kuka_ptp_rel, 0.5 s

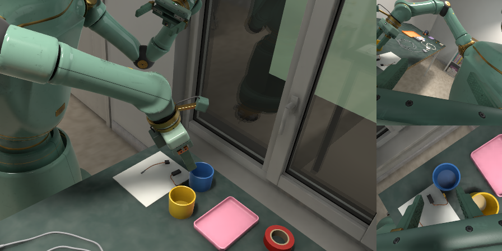R joints -32 137 36 101 -77 44 -8, 631 -245 89, 34 25 -91, 58 -81 -1, 60. L joints 56 17 2 114 -101 118 -54, 447 117 267, -27 -96 -7, -93 25 26, 110. Torso joints 147. Camera 730 -876 627, -13 81 -58, 97 21 8

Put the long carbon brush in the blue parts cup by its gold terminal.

R: PTP_REL {A1 -0.93, A2 -0.10, A3 0.90, A4 -0.14, A5 -1.60, A6 0.46, A7 0.84}
L: PTP_REL {A1 -0.03, A2 0.03, A3 -0.01, A4 -0.07, A5 0.01, A6 0.01, A7 -0.09}
